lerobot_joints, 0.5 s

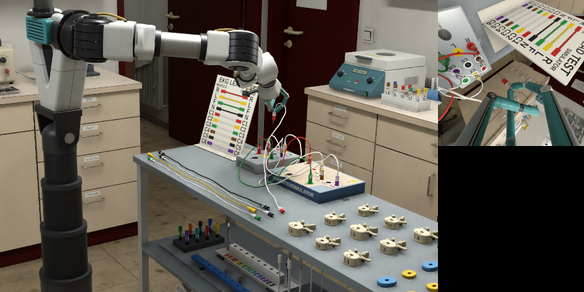R joints 87 37 -110 88 60 -24 40, 803 -75 189, 60 44 -67, 57 35 74, 33, tips 0 53 154, 7 3 198, -7 3 198. Torso joints 488. Base. Camera -838 -1829 763, 60 75 -28, 79 -62 2
{"j1.pos": 87.1, "j2.pos": 37.3, "j3.pos": -109.9, "j4.pos": 88.1, "j5.pos": 59.6, "j6.pos": -23.8, "j7.pos": 40.2, "grip.pos": 19, "thumb_x.pos": 0.0, "thumb_y.pos": 53.1, "thumb_z.pos": 154.1, "index_x.pos": 7.1, "index_y.pos": 2.7, "index_z.pos": 197.6, "middle_x.pos": -7.0, "middle_y.pos": 2.7, "middle_z.pos": 197.5, "t1.pos": 488.2, "forward.pos": 0.0, "left.pos": 0.0, "turn_left.pos": 0.0}

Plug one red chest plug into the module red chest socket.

{"j1.pos": 80.4, "j2.pos": 33.9, "j3.pos": -112.1, "j4.pos": 76.8, "j5.pos": 64.5, "j6.pos": -10.4, "j7.pos": 27.0, "grip.pos": 10, "thumb_x.pos": 0.0, "thumb_y.pos": 53.1, "thumb_z.pos": 154.1, "index_x.pos": -1.8, "index_y.pos": 1.0, "index_z.pos": 194.3, "middle_x.pos": 2.5, "middle_y.pos": 2.0, "middle_z.pos": 194.2, "t1.pos": 487.3, "forward.pos": 0.1, "left.pos": 0.0, "turn_left.pos": 0.0}
